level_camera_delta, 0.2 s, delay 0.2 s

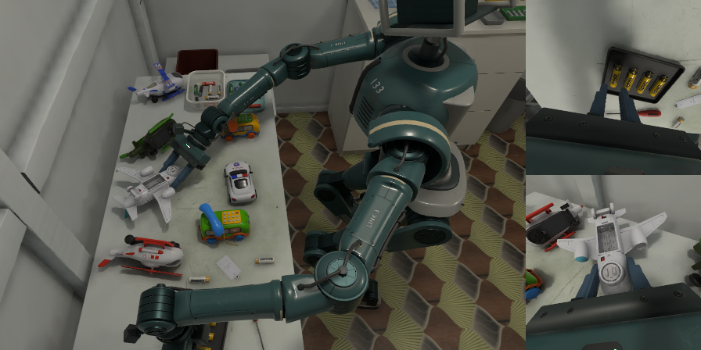R -263 820 633, -62 53 -57, -71 -8 70, 46. L -127 809 188, 20 98 -3, 11 1 99, 22. Base. Camera 1614, 0 79 62, 100 0 0

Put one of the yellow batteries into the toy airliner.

R500500500500500500491 L483513502500500500500 B500500500
